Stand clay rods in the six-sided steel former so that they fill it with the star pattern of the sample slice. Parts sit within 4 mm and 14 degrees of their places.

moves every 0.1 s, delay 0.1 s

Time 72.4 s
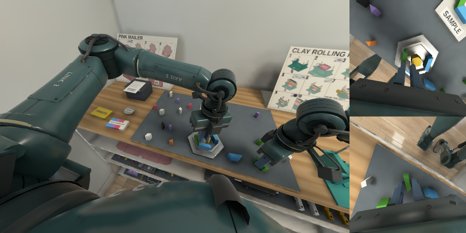C545 R572596294499600501409500458012e628531244 L526591313496600499598504521013e455527332

L500503500
R500500500500500500497
hold
hold
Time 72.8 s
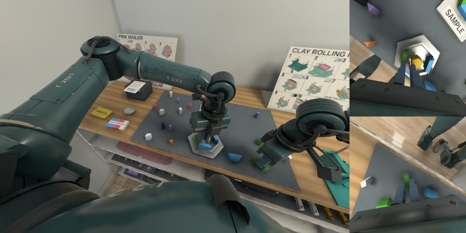C545 R572596294499600501409500458011e628531244 L526592313496600499598504521013e456528332

hold
hold
L500500500499500501505
hold
L500500500500500500500
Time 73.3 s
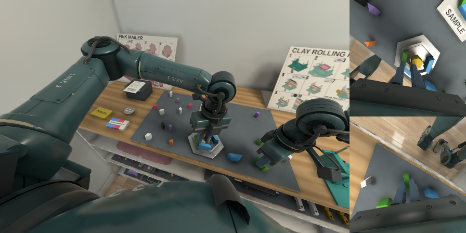C545 R572596294499600501409500458011e628531244 L526592313495600498598505521018e456528332

hold
R500495500 L500498500
R500487500 L499494500500501500500
R499478500500501500500 L494492501500503500500
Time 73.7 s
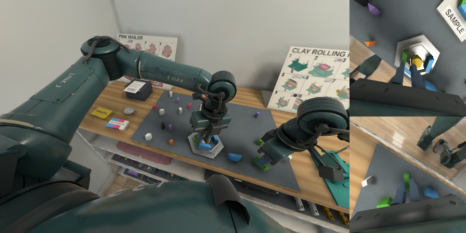C545 R572594294499600501409500458011e628530244 L526591313496600498598505520018e455527332

R498471501500502500500 L485493503500506500500
R495474503500505500500 L475496505500510499507
R490483505500510499500 L466498506500514499500
R486492507499514499500e492489516 L460500507501516499500
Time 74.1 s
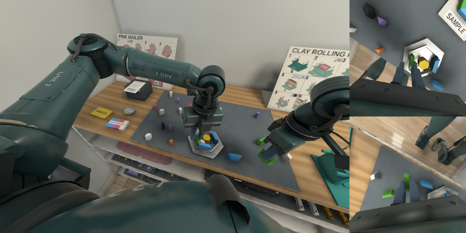C545 R570583295500600501406500466011e627526246 L515589315496600499600504505025e444527332

R484497508499517500500 L458500507501517499500
R483499508500518500500 L459500507500518500500
R482500508500518500500 L458500507500518500500
R482500508500518500500 L458500507500517500500e454502485
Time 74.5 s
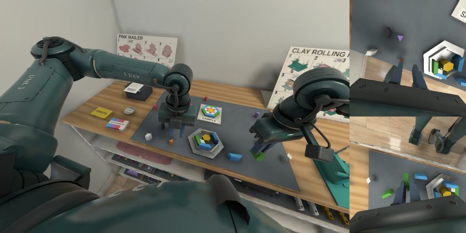C545 R562583298500600500400500492011e622523254 L497589318498600500598502478025e424529328

R482500508500518500500 L458501507500517499500e455503481
R482500509501518500500 L460502507500517499500e458507479
R482500509500518500500 L463505507500516500500e461506478
R483501508500518501500 L471506505500512500500e471505481
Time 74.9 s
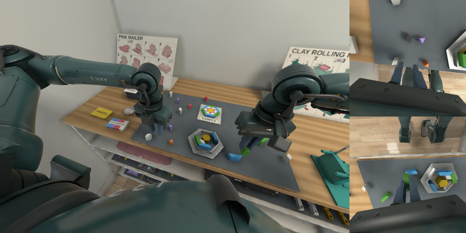C545 R554583302500600500402500520011e617521262 L479590321499600501589501454025e404531319

R483500508500519501500 L481505503500508500500e481506487
R483500508500519500500 L490503502500505500500
R482500509500519500500 L495502501
R482500508500518500500
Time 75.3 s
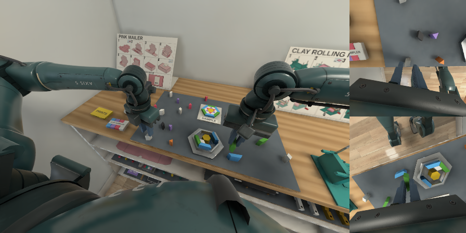C545 R546583306499600500412500547011e611519269 L473592322500600500585501447025e399533315

R483500508500518500500e485494513
R483501508501517500500e485494512
R484503507501516500500e486497511
R488504506500513501500e488499509
